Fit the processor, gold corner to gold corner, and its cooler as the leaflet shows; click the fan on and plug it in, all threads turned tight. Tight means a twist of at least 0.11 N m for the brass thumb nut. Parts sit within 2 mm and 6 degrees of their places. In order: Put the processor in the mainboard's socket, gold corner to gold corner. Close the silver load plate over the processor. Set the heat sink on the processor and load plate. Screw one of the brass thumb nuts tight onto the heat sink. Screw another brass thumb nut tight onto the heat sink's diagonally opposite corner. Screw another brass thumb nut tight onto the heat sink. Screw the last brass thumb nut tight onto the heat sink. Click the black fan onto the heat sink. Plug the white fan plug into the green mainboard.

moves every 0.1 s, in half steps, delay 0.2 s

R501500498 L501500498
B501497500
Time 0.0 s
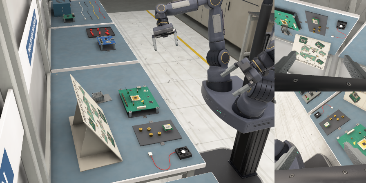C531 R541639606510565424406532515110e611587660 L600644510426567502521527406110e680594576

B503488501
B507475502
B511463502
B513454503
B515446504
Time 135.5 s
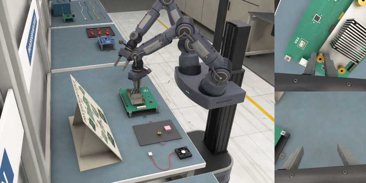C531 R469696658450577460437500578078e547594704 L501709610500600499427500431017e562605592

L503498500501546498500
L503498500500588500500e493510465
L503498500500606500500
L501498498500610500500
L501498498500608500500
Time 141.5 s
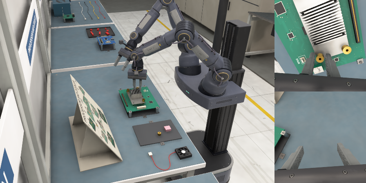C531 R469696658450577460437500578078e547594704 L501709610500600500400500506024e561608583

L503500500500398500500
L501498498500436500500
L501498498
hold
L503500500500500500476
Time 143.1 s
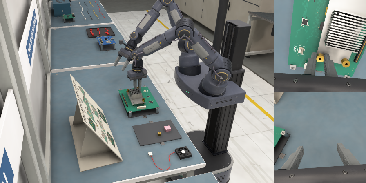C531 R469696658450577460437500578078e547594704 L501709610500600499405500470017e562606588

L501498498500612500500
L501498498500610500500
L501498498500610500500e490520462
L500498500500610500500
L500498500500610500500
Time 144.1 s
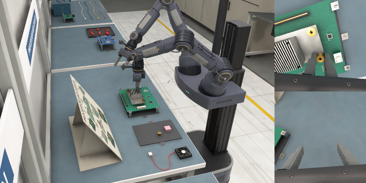C531 R469696658450577460437500578078e547594704 L501709610500600500521500598017e559614570

L499498502502612501500
L500498503502610501500
L500498503500612500500
L500498503500612500500e492528479
L500498503500608500500
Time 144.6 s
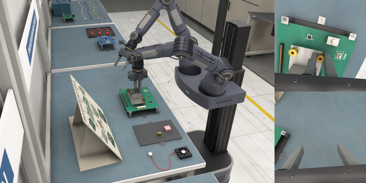C531 R469696658450577460437500578078e547594704 L501710609500600500595500530017e557621563

L502498501500608500500
L503498503501610498500
L503498503501612498500e492530482
L503498503500610500500
L503498503500612500500
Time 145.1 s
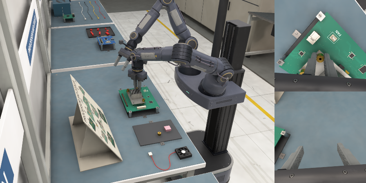C531 R469696658450577460437500578078e547594704 L501710609500600500574500433017e555627558

L504498501500602500500e495526488
L504498501500566500500
L503498500500524500500
hold
hold
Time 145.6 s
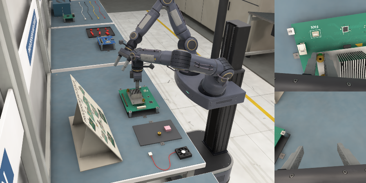C531 R469696658450577460437500578078e547594704 L501710610500600500502500400016e554633555

hold
hold
hold
L504498498
hold
hold
L504498498500500500510
L504498498500500500507
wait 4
L503500500500474500500
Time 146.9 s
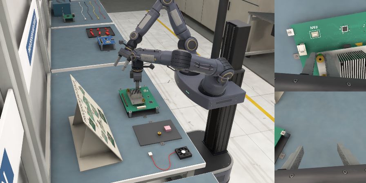C531 R469696658450577460437500578078e547594704 L501710610500600500502500400023e554633554

L503500500500430500500
L503498500500400500500
L502496501500390500500e502480513
L502498501500390500500
L501498498500388500500
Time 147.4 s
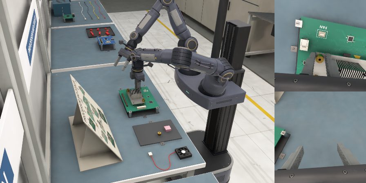C531 R469696658450577460437500578078e547594704 L501710609500600500545500411023e555630556

L503498500500392500500
L503498500500390500500e505480515
L501498498500390500500
L501498498500388500500
L502498501502392501500
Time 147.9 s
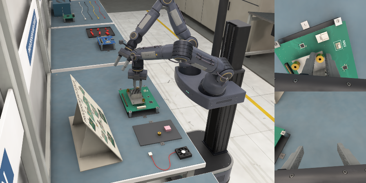C531 R469696658450577460437500578078e547594704 L501709610500600500600500494023e556624560

L503498500500390500500e504482520
L501498498500390500500
L502498501500390500500
L503498500500388500500
L503498500500392500500
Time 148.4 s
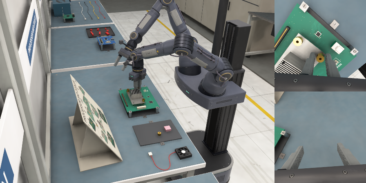C531 R469696658450577460437500578078e547594704 L501709609500600500555500583023e558617566

L503498500500388500500e504484522
L503498500500388500500
L501498498500390500500
L501498498500392500500
L503498500500388500500
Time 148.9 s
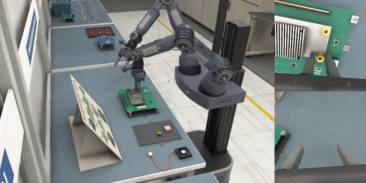C531 R469696658450577460437500578078e547594704 L501709609500600500454500589023e559612574

L503498500500390500500
L503500500500390500500e505490528
L503500500499390502500
L503498500499418502500
L503498500502460501500
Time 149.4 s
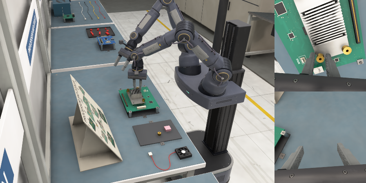C531 R469696658450577460437500578078e547594704 L501709609501600500400501504023e561608583

hold
L501498498500500500500
L501498498500500500476
hold
hold
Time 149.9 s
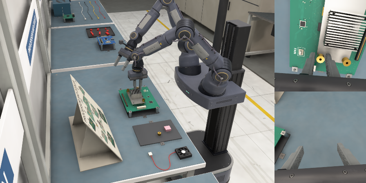C531 R469696658450577460437500578078e547594704 L501709609500600500406500467023e562606586

L503498500
hold
hold
L503498500500526500500
L503498500500570500500
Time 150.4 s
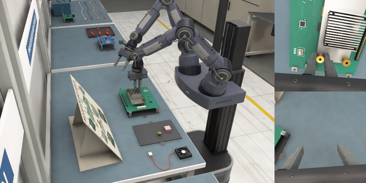C531 R469696658450577460437500578078e547594704 L501709609500600500406500467017e562606586

L503498500500600500500e492514466
L503498500500608500500
L503498500500610500500
L503498500500610500500
L503498500500612500500e492520464
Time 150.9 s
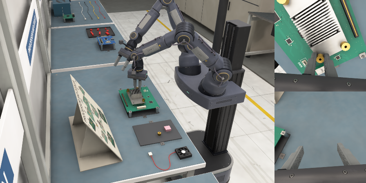C531 R469696658450577460437500578078e547594704 L501709609500600500409500541017e561609580

L503498500500610500500
L503498500500610500500
L503498500500612500500
L504498498500608500500
L504498498500610500500e492526469
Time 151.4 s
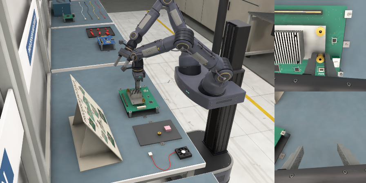C531 R469696658450577460437500578078e547594704 L501709610500600500491500600017e559613572

L504498498500608500500
L504498498500610500500
L504498498500610500500
L504498498500610500500
L504498498500610500500e493528475
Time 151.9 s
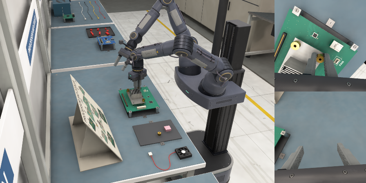C531 R469696658450577460437500578078e547594704 L501709610500600500581500558017e557619565

L503498497500608500500
L503498497500608500500
L503498497500612500500
L503500500500614500500e492528485
L504500501500614500500
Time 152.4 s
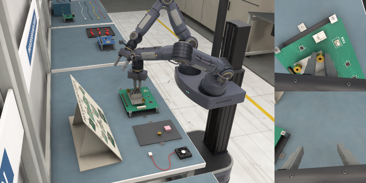C531 R469696658450577460437500578078e547594704 L501709609500600500592500460017e556625559

L504500498500586500500
L504500498500544500500
hold
hold
L504500498500500500510
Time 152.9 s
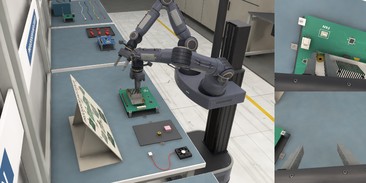C531 R469696658450577460437500578078e547594704 L501709610500600500543500410017e555630556

hold
hold
hold
hold
hold
L502488501
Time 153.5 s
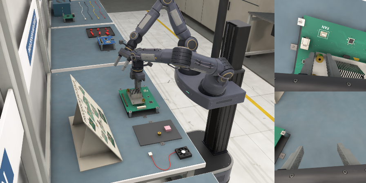C531 R469696658450577460437500578078e547594704 L501710609500600500542500409027e555630556

L502474501
L503456500e507490498
L504444495500496500500
L510444474500474500500
L518452449500448500507
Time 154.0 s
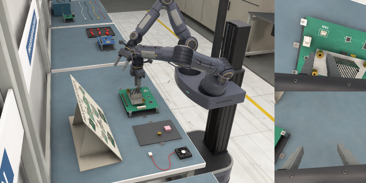C531 R469696658450577460437500578078e547594704 L501703609500600500543500410027e556628556

L526468422500430500500
L531484404500420500500
L533496396500414500500
L534502394500412500500e563476462
L534504397500414500500
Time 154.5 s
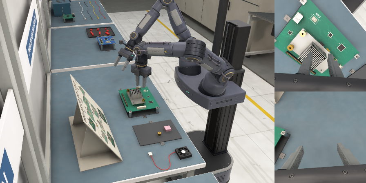C531 R469696658450577460437500578078e547594704 L507694591500600501586500449034e569618549

L533506399500416500500
L533510399501414498500
L533512396501414498500
L532514397498414499500
L532518397498414499500
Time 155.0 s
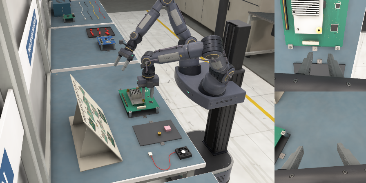C531 R469696658450577460437500578078e547594704 L516696562500600501596500529034e586612541

L534520397500414500500e530500484
L533522399499414502500e526504483
L532528403498414499500
L529532406500418500500
L526534422500428500500
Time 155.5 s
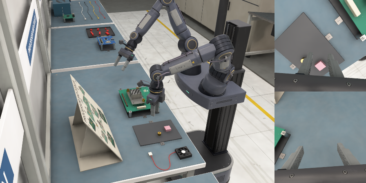C531 R469696658450577460437500578078e547594704 L524702534499600500543500590034e595610537

L522536439500440500500
L511530467499462502500
L506522487497478500500
L503512500
L502502501
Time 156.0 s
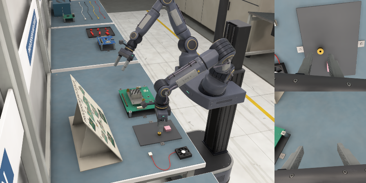C531 R469696658450577460437500578078e547594704 L529711517499600500490500599034e596613534

L502498501
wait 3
L500498503
hold
L500498503
hold
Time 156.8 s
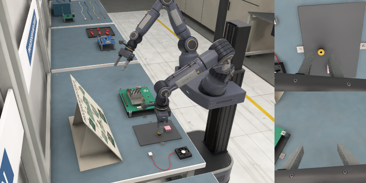C531 R469696658450577460437500578078e547594704 L529712517500600500488500599034e595613534

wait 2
L502506501
L500514503
L500526503503500500500
L502534501
L503530500
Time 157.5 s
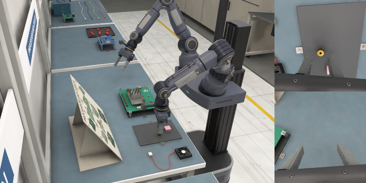C531 R469696658450577460437500578078e547594704 L529714517500600500488500599034e594614534

L502518501
L500508503
hold
L502498501
L503498500500500500466
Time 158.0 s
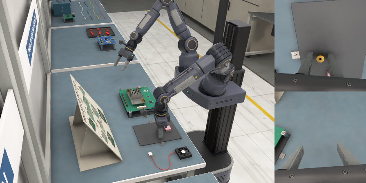C531 R469696658450577460437500578078e547594704 L529721517500600501488499599034e592618532

hold
L502498501
hold
hold
hold
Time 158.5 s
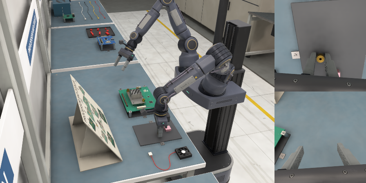C531 R469696658450577460437500578078e547594704 L529721517500600501488499599017e592618532

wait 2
L502488501
L500476503500496500500
L494458513498474499500
L486448528498448499500e497474524
L474444551500424500500e488472532
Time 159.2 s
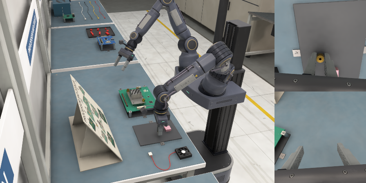C531 R469696658450577460437500578078e547594704 L529717518500600501484499599017e593616532

L462448570500408500500
L453452581500398500500
L453460584500396500500
L452466585501396498500
L449470588500396500500
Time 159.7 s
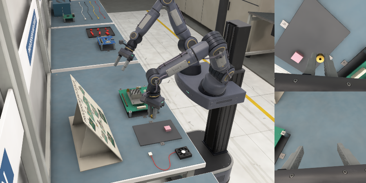C531 R469696658450577460438500578078e547594704 L519704534500600500418500557017e588608543

L448476590500394500500e456494550
L449480591500394500500e455498551
L449486588500396500500e453500557
L453494587500400500500e451504558
L459508573500412500500e457510552
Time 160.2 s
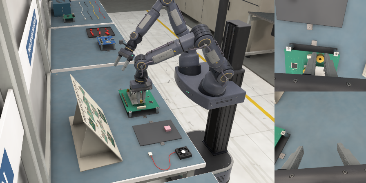C531 R469696658450577460437500578078e547594704 L504697559501600500408501462017e577605558

L470520556499428502500e462514544
L482524532500454503500
L495520512502476501500
L502512501
L501502498500498500500
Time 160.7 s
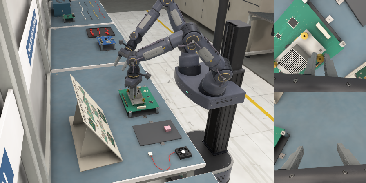C531 R469696658450577460437500578078e547594704 L496701574500600500450500414017e566607570

hold
L503498500
L503500500
L503506497
L503514497
L503520500499498502500
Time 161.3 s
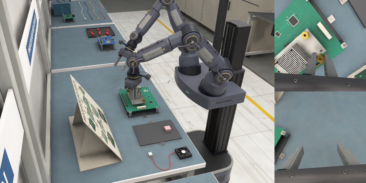C531 R469696658450577460437500578078e547594704 L495702574500600501452501412017e565607570

L503524500
L503520500
L501514498500500500500
L501508498
L503506500500508500500
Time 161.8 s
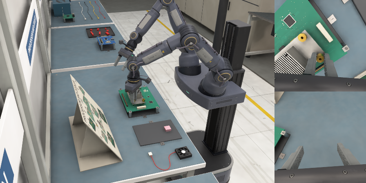C531 R469696658450577460437500578078e547594704 L496708574500600500452500412017e564609570

L503504500500546500500
L503504500500588500500
L503504500500608500500
L503504500500612500500e501516466
L503504500500610500500
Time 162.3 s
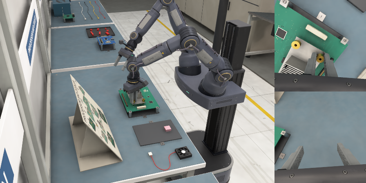C531 R469696658450577460437500578078e547594704 L496709574500600500419500441017e563610568

L503504500500610500500
L503504500499612502500
L503504500499612502500e501520469
L503502500500612500500
L503502500500614500500
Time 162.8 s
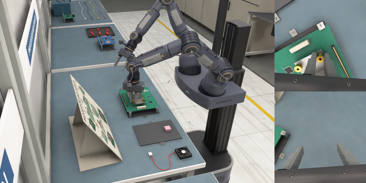C531 R469696658450577460437500578078e547594704 L495709574500600500408500540017e564614560

L503502500500614500500
L503502500500612500500
L504502498500612500500e498526472
L504502498500614500500
L504502498500612500500
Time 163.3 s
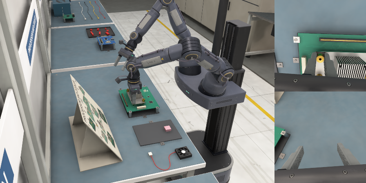C531 R469696658450577460437500578078e547594704 L495709574500600500489500599017e565618554

L504502498500610500500
L504502498500612500500
L504502498500610500500e497528479
L504502498500610500500
L503502497499612502500
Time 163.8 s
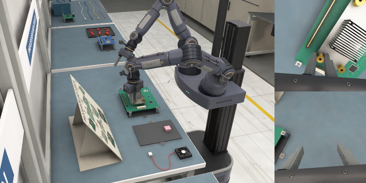C531 R469696658450577460437500578078e547594704 L495709574500600501581500559016e565624548

L503502497500610500500
L503502497500610500500e496528483
L503502497499610502500
L503502497499614502500
L503502497499612502500e496524486
